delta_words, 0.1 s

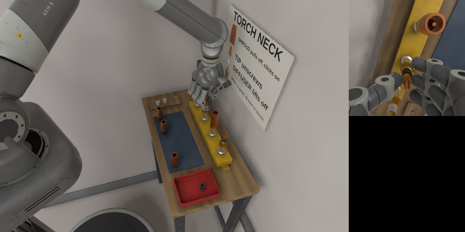R 108 607 656, 0 100 0, -85 0 -53, 13, tips 0 -19 176, 30 15 178, 0 17 179, -30 15 178. Base. Camera 1611, -2 73 69, 100 3 0

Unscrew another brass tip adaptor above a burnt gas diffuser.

R right 0 close 13t500504498i500499499m500498498r500499499 B500500500
